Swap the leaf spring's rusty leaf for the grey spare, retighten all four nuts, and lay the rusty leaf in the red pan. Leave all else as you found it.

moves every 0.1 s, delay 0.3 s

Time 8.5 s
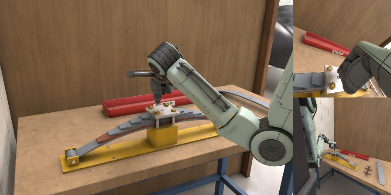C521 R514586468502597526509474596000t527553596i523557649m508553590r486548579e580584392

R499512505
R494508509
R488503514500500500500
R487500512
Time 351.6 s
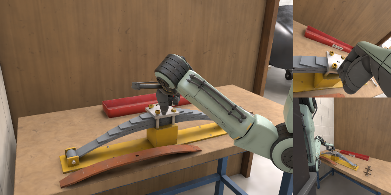C521 R517592455502597526511474596000t527553596i523557649m508552589r486549580e589585387

R484500508
R491500514
R498500517
R505500514
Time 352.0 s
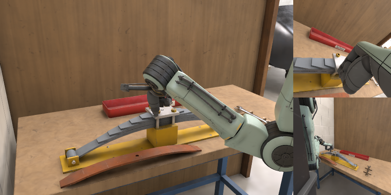C521 R510592455503597526511474596000t527553596i523557649m508552589r486549580e582584389

R510500510
R512500506
R515500503
R516500498i500501500
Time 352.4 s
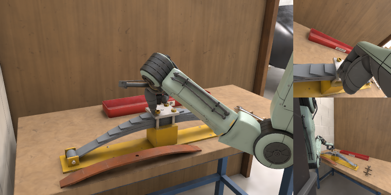C521 R510592461502597525511475596000t527553596i523556648m508552589r486549580e582584390

R514499494
R511500490
R508500488
R505500490
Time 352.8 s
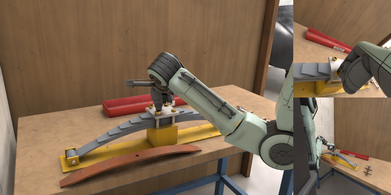C521 R516592461502597525511474596000t527553596i523559649m508552589r486549580e586585389

R504500493
R504500497
hold
R500500500
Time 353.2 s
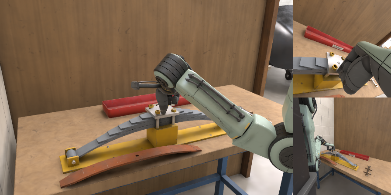C521 R519592457503597526511474596000t527553597i523557649m508552589r486549580e590585387

hold
R499500500
R494500497
R489500495
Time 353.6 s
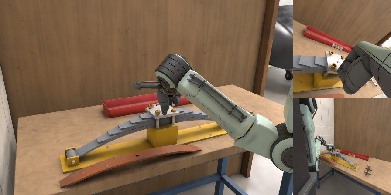C521 R519592457503597526511474596000t527553597i523557649m508552589r486549580e590585387

R486501494
R486501494
R484500499
R484500506
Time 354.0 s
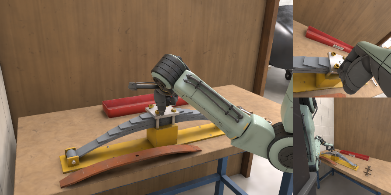C521 R515592455503597526511474596000t527552597i523556649m508552589r486549580e587585388

R491500511
R499500514
R505500513i499502501
R509500511
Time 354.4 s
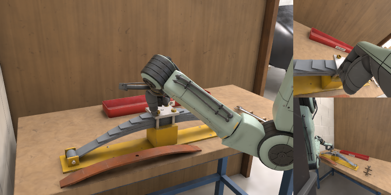C521 R509592457503597525511474596000t527552597i524556648m508552589r486549580e582584389

R512500507i499503501
R515500504
R518500499i499508503
R517500494
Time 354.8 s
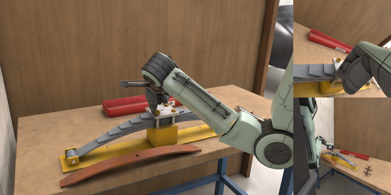C521 R510592461502597525511475596000t527552597i524553647m508552589r486549580e582584390

R511500491i500499500
R504500489i500498499
R498500488i500497499
R495501489i500498500
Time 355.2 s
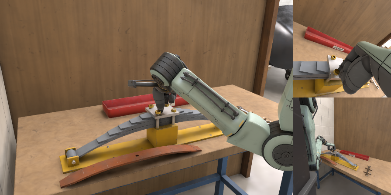C521 R517592460502597525511474596000t527553596i523561650m508552589r486549580e587585388

R492500490i501492498
R486500492i501493498
R482500499i501496499
R483501506
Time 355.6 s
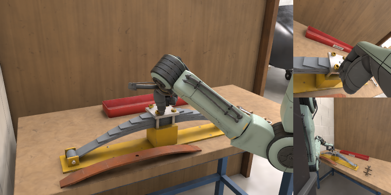C521 R516592455503597526511474596000t527553596i523560650m508552589r486549580e587585388

R492500512i500501500
R500499514
R505500512i499500500
R508500510i499504502
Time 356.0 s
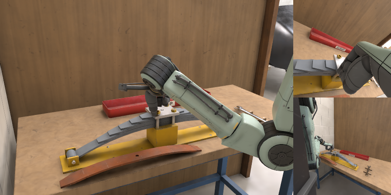C521 R509592457503597525511474596000t527553596i524556648m508552589r486549580e582584389

R511500507
R515500505i499507503
R518500500i499504501
R515500494
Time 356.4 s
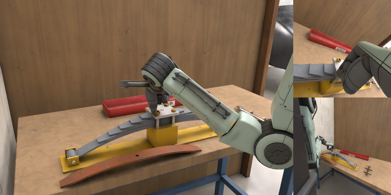C521 R510592461502597526511474596000t527553596i524556648m508552589r486549580e582584390

R509500490i499500500
R503500489i500498500
R499501489
R496501489i501495498
